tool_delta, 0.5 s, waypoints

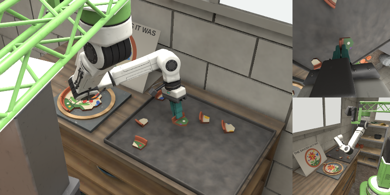R 133 1017 1139, 19 95 -23, 58 -30 -76, 8. Base. Camera 1970, 0 63 77, 100 -1 0

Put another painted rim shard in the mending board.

R402376454500517442492 B500500500
